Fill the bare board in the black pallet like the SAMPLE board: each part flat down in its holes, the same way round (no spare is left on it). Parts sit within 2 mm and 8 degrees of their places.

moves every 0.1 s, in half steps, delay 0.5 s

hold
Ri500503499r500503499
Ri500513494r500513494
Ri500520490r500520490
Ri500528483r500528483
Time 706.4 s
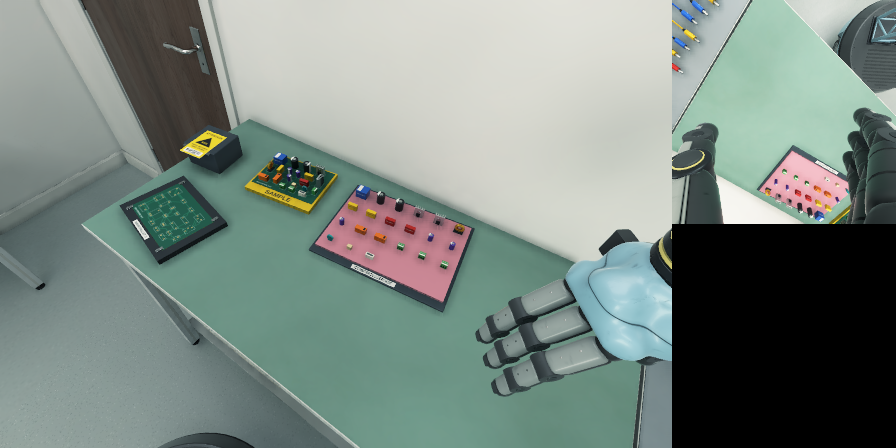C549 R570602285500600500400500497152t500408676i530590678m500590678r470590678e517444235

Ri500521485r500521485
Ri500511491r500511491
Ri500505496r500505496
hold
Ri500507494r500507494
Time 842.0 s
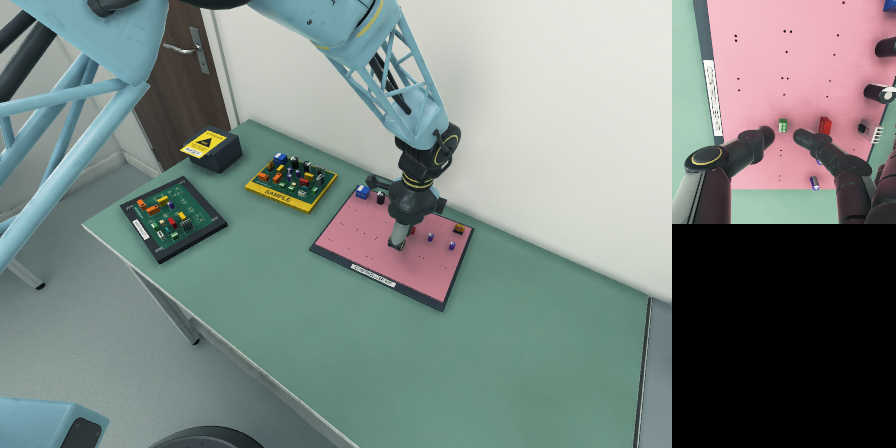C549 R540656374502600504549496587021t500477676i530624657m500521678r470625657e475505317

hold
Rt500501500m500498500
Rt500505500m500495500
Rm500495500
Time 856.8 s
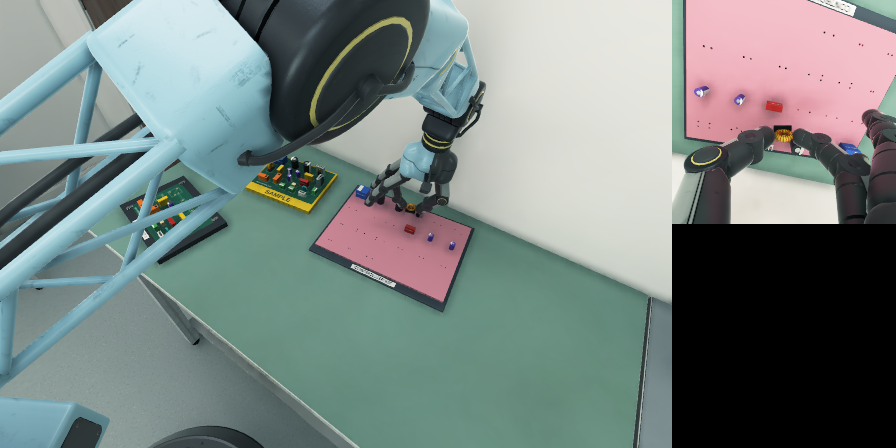C549 R542647392492600503405491529020t500477675i530597675m500520678r470599675e494521307

R362498523501476502500
R364498522501476502500
R361500521498476501500
R361500521498474501500
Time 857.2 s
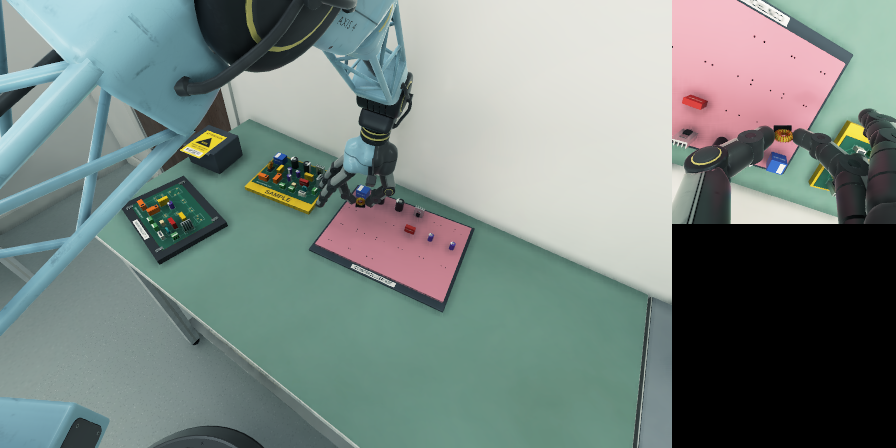C549 R512646397491600501401491510020t500477675i530595676m500520678r470597676e485510310

R361498521499474503500
R364498522501476502500
R364498522500476500500
R361500521498476501500
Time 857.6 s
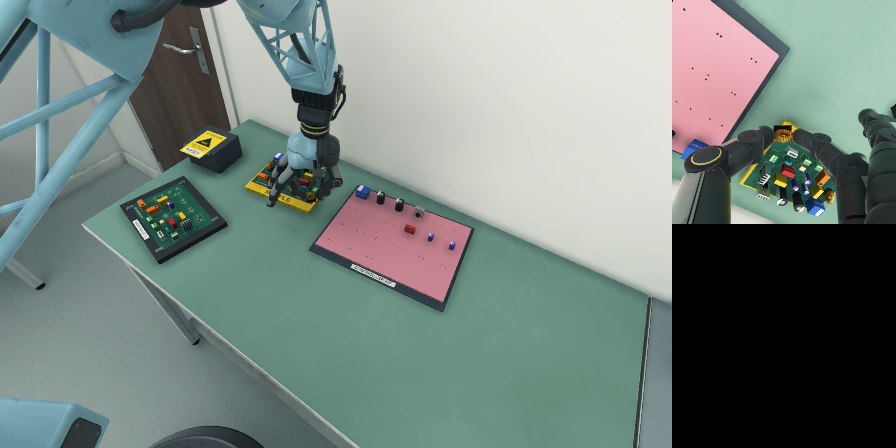C549 R482646401491600500401491492020t500477675i530595676m500520678r470597676e474502315

R363500520498476501500
R364500519501474502500
R361500521501474502500
R361500521500476500500
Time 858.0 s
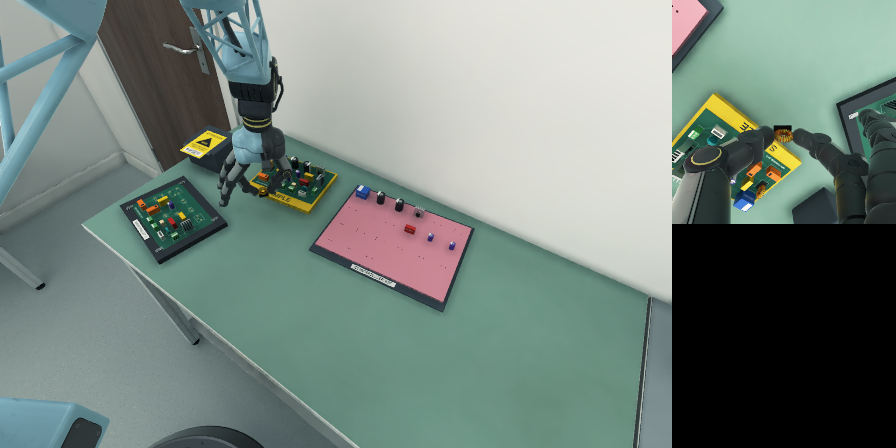C549 R451646406491600498404491473020t500477675i530595676m500520678r470597676e463499323

R364502522500476500500
R367512519501476502500
R378524517501478502500
R406538513500484500500
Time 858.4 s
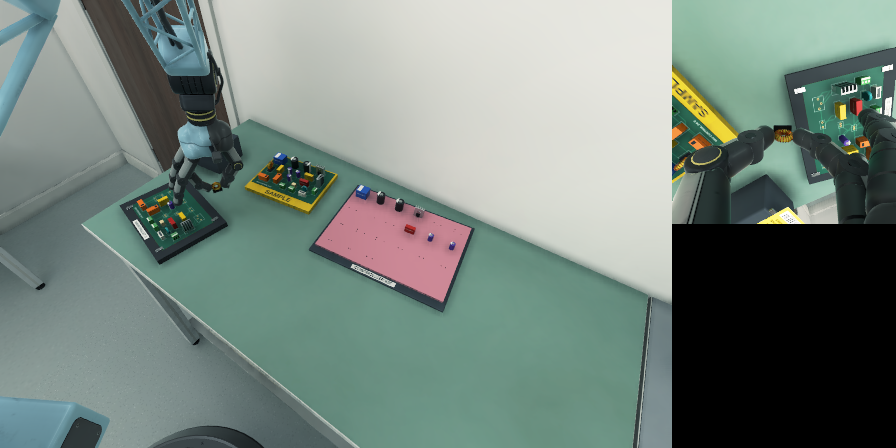C549 R421646411491600496411490455020t500477675i530595676m500520678r470597676e450498331

R437544510500490500500
R470536505501494502500
R491520501
R500506500
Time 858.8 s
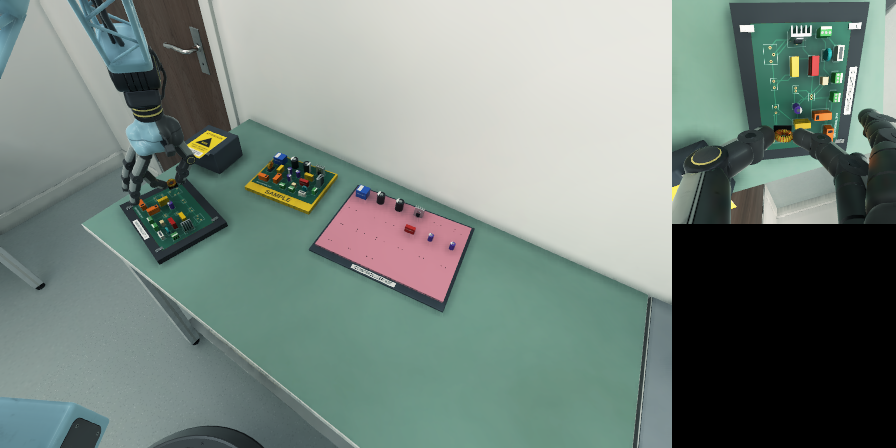C549 R391648415492600494421490439020t500477675i530595676m500520678r470597676e436501341

hold
hold
hold
hold
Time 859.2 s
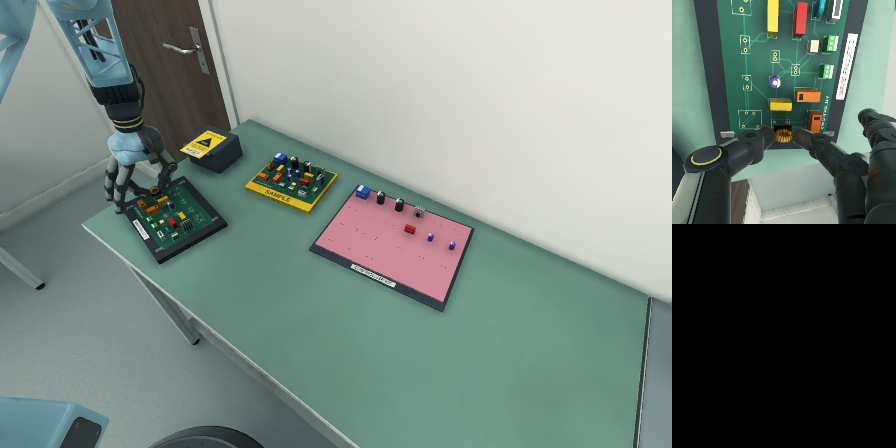C549 R379657417493600493426490434020t500477675i530595676m500520678r470597676e428509349

hold
R500502500
R503504501498500501500
R503506501
R503506501498500501500
R500506500
R500506500
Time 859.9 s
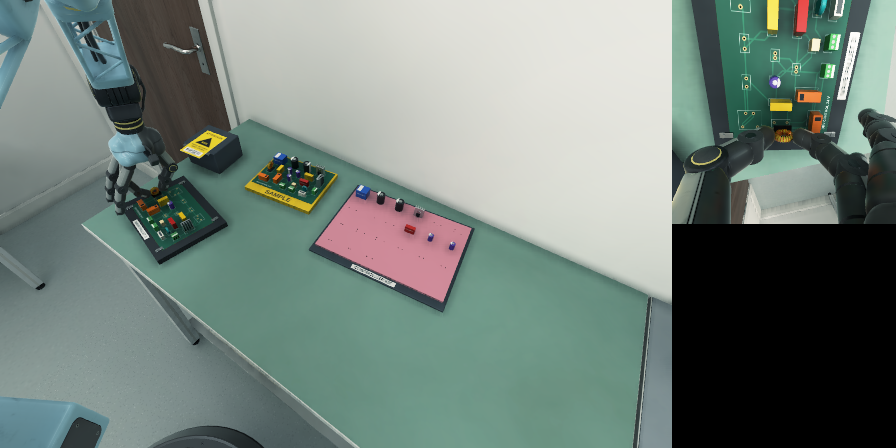C549 R379657417492600494426490434020t500477675i530595676m500520678r470597676e428509349

R500506500
R500506500
R500506500
hold
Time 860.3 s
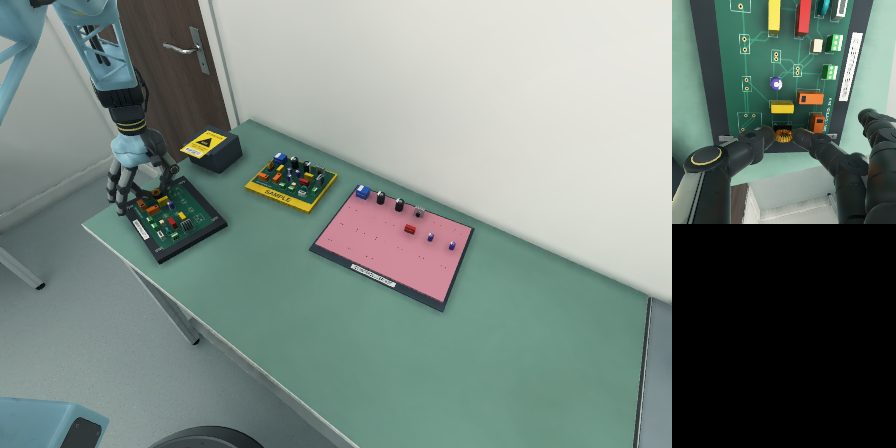C549 R380658417492599492426489434020t500477675i530595676m500520678r470597676e429510350

R500500500
hold
hold
Rt500504499m500494498
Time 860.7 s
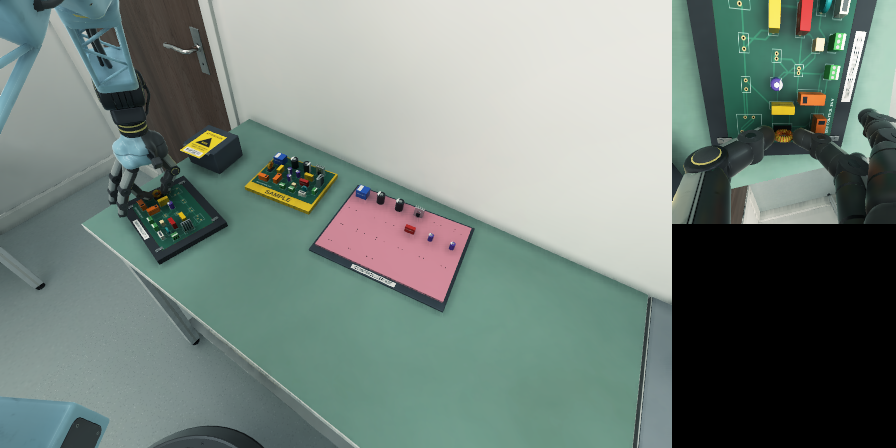C549 R380660417492599492426489434020t500477675i530595676m500520678r470597676e429511351

Rt500501500m500499500
Rt500499500m500501500
Rt500499500
Rt500499500m500501500
R500500500t500498500
R500490500t500494500i500502499m500505500r500502499
R502476499t500493500i500515492m500506500r500514492
R511460498500506500500t500495500i500522487r500517490
R524452494500514500500t500498500i500522486r500516490
R559466488500530500500i500514490r500514490
R594486480500550500500i500508493r500511491
